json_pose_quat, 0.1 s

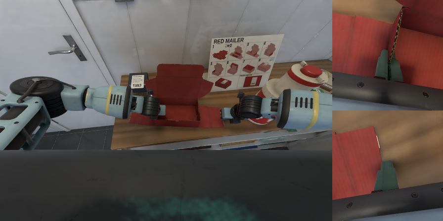R 453 -325 15, 31 -4 -95, -6 -100 2, 0. L 489 56 18, 45 -2 -89, -5 -100 0, 2. Base. Head 0 57. Camera 153 -1 555, 54 0 -84, 0 -100 0
{"right": {"position": [0.453, -0.325, 0.015], "rotation": [0.014, 0.987, -0.026, 0.156], "gripper": 0.000}, "left": {"position": [0.489, 0.056, 0.018], "rotation": [0.005, 0.973, -0.026, 0.230], "gripper": 0.002}, "base": [0.000, 0.000, 0.000], "head": [0.001, 1.000]}

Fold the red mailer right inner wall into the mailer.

{"right": {"position": [0.455, -0.320, 0.027], "rotation": [0.008, 0.987, -0.024, 0.156]}, "left": {"position": [0.489, 0.058, 0.007], "rotation": [0.004, 0.973, -0.027, 0.228], "gripper": 0.000}}
